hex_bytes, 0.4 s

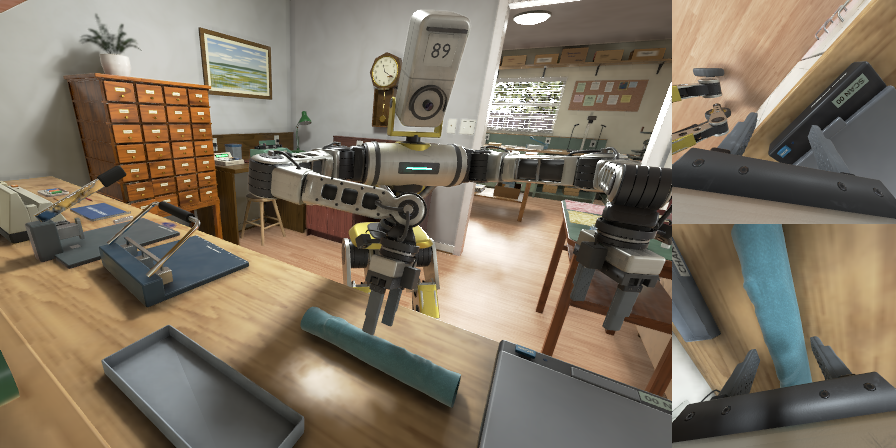R 92 351 463, -21 93 -29, 54 36 76, 72. L 452 292 443, 0 100 0, -9 0 -100, 72. Base. Camera 1224, 1 34 94, 100 -4 0

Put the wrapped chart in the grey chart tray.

7F8803A1D80080080060180080080080080080058A800800800
